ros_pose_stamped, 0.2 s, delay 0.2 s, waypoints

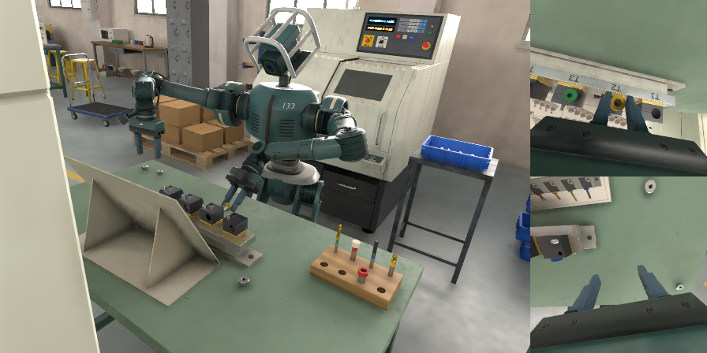R 439 -313 182, 0 -1 -100, 0 -100 1, 66. L 473 22 87, 75 -15 -64, 19 98 -1, 25. Base. Camera 1327 496 631, -84 -36 -41, -41 91 6
right_pose: {position: {x: 0.4387, y: -0.3133, z: 0.1820}, orientation: {x: 1.000, y: -0.001, z: 0.000, w: 0.004}}
right_gripper: {position: 0.0657}
left_pose: {position: {x: 0.4733, y: 0.0224, z: 0.0874}, orientation: {x: 0.084, y: 0.902, z: -0.042, w: 0.421}}
left_gripper: {position: 0.0251}
base: {forward: 0.0000, left: 0.0000, turn_left: 0.000}

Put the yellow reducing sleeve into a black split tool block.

right_pose: {position: {x: 0.4391, y: -0.3132, z: 0.1819}, orientation: {x: 1.000, y: -0.002, z: -0.001, w: 0.000}}
left_pose: {position: {x: 0.4990, y: 0.0179, z: 0.0875}, orientation: {x: 0.083, y: 0.902, z: -0.042, w: 0.421}}
left_gripper: {position: 0.0131}
base: {forward: 0.0002, left: 0.0002, turn_left: 0.000}
